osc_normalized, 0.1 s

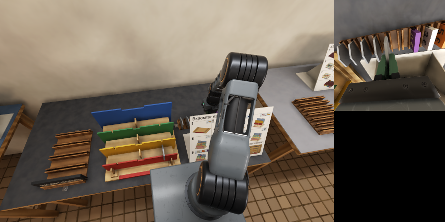R 479 -177 118, 0 0 -100, 0 -100 0, 6. Base. Camera 12 154 848, 57 -10 -81, -17 -99 0

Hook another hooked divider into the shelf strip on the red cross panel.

[0.032, 0.001, 0.051, 0.000, 0.000, 0.000, 1.00, 0.000, 0.000, 0.000]
